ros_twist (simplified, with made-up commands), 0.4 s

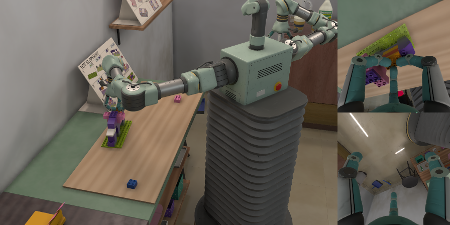R 260 -430 238, 0 0 -100, 37 93 0, 142, tips 0 -82 147, 71 41 147, -71 41 147. L 366 528 118, 1 0 -100, 75 -66 1, 13, tips 0 15 130, 12 -8 130, -12 -7 130. Base. Camera -1092 1177 1056, 72 -46 -52, -55 -83 -3

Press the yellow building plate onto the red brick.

right_twist: {linear: {x: 0.002, y: 0.003, z: 0.001}, angular: {x: 0.00, y: 0.00, z: 0.00}}
right_gripper: {position: 0.142}
right_thumb: {thumb_x: 0.000, thumb_y: 0.000, thumb_z: 0.000}
right_index: {index_x: 0.000, index_y: 0.000, index_z: 0.000}
right_middle: {middle_x: 0.000, middle_y: 0.000, middle_z: 0.000}
left_twist: {linear: {x: 0.001, y: 0.000, z: 0.050}, angular: {x: 0.00, y: 0.00, z: 0.00}}
left_gripper: {position: 0.015}
left_thumb: {thumb_x: 0.000, thumb_y: 0.008, thumb_z: 0.004}
left_index: {index_x: 0.009, index_y: -0.005, index_z: 0.006}
left_middle: {middle_x: -0.010, middle_y: -0.005, middle_z: 0.006}
cmd_vel: {linear: {x: 0.000, y: 0.000}, angular: {z: 0.000}}
